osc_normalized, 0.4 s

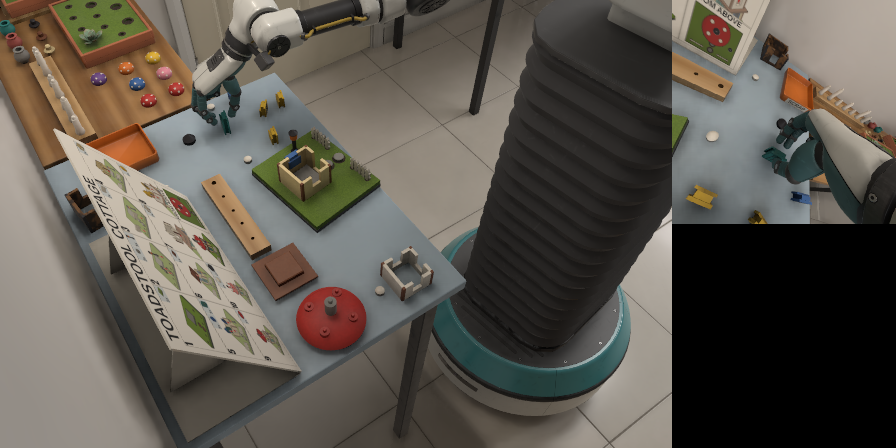R 524 -544 845, -1 0 -100, 94 -35 -1, 23, tips 15 28 124, 24 66 125, 6 66 125, -10 40 66, -21 39 60. Base. Camera 934 298 1684, -38 -46 -80, -75 66 -2

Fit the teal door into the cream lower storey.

[0.001, 0.000, -0.068, 0.000, 0.000, 0.000, 0.53, 0.000, 0.000, 0.000, 0.000, 0.000, 0.000, 0.000, 0.000, 0.000, 0.000, 0.000, 0.000, 0.000, 0.000, 0.000, 0.000, 0.000, 0.000]
